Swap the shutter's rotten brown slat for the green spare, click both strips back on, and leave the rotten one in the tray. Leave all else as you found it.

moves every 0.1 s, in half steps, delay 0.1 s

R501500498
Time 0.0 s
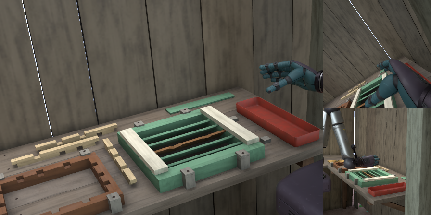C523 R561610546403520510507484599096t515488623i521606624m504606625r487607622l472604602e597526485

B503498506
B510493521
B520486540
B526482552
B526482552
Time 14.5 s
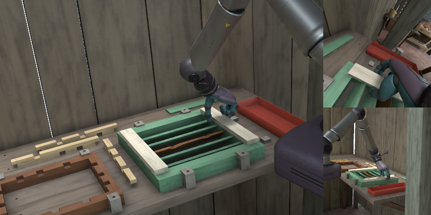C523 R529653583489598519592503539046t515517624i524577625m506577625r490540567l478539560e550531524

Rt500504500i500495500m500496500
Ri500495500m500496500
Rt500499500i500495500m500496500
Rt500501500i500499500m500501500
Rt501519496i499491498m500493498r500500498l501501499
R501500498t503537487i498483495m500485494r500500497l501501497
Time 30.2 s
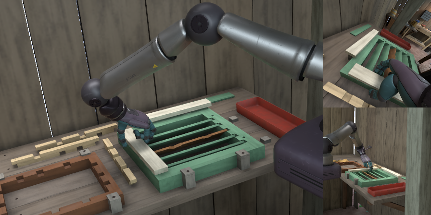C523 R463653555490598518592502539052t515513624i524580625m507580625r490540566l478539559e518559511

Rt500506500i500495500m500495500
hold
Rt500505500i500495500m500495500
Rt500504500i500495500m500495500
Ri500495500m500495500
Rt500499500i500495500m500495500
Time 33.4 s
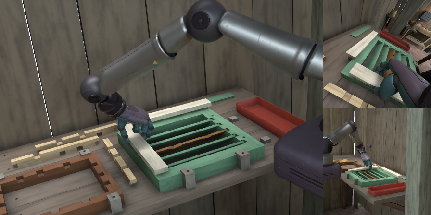C523 R463649554490598518592502540033t514522624i523571626m505571626r490542556l478542551e519557511

R502490501487502496500
R500486500487502496500
R500484500487500496500
R500486500489500495500
R502490501
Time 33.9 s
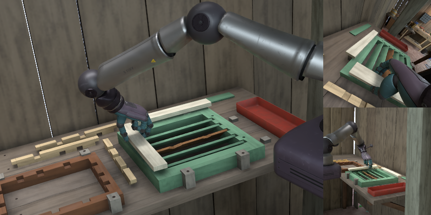C523 R463648554492599511592503539033t515522624i522571626m505570626r490542556l478542551e519559512

hold
R502496501498500499500
R504496499
hold
hold
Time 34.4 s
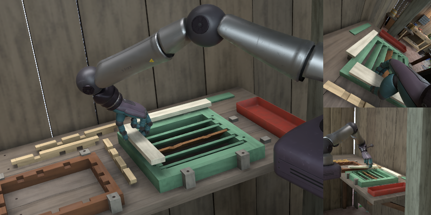C523 R463647554494600507592502539033t515522624i522571626m505570626r490542556l478542551e519560513

Rt504545479r500501500
hold
hold
hold
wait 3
R510494495500492500500
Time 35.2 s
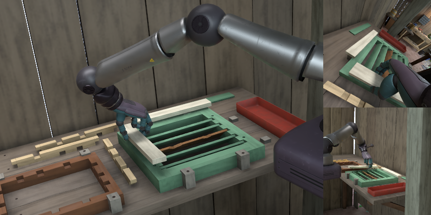C523 R463647554494600507592502539033t514522624i522570626m505570626r490543556l478542551e519560513

R518486487500480500500
R534476475502462501500
R549470462502446501500e547390480
R560474453502432501500e558380473
R565482448502426501500
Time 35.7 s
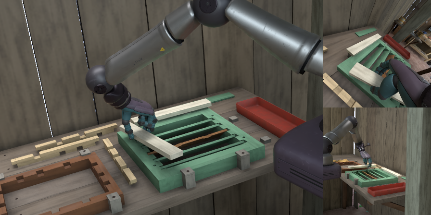C523 R469643549492599507578502562033t514522624i522570626m505570626r490543556l478542551e526543510

R568492447502422501500
R568496447502422501500
R568498447502422501500
R568498447502422501500
R568498447502422501500
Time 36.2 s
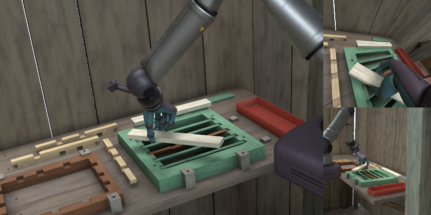C523 R481642540488599504538501593033t514522624i522570626m505570626r490543556l478542551e537528506

R567500449501422502500
R567506449501424502500
R567516449501424502500
R561528453501432502500
R553540459499442502500
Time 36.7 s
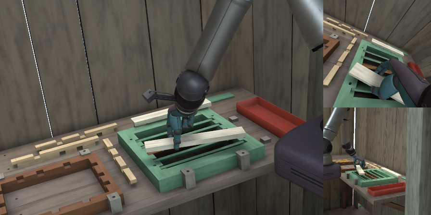C523 R495644528486599498478499598033t514522624i522570626m505570626r490543556l478542551e551515500

R536542471500460500500
R520538481500476500500
R509528492
R505516497
R504508499
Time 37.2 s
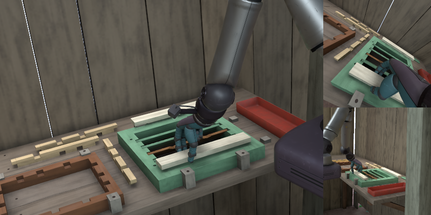C523 R500652524486599495461499592033t514522624i522570626m505570626r490543556l478542551e550518505

hold
hold
Rt504545480m501475488
hold
hold
Rt501525493i499487497m498487495
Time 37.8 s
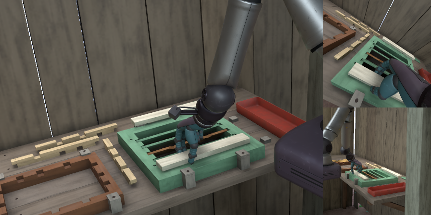C523 R500652524486599495461500592033t514522624i523570625m508570626r490543556l478542551e549519506

Rt499500500i499500500m498500500
Rt500498500i499502500m498502500
Rt500496500i499504500m499504500
Rt500490499i500508499m499508499r500499502l500499501
Rt500491500i500509499m499508499r500500504l500500503
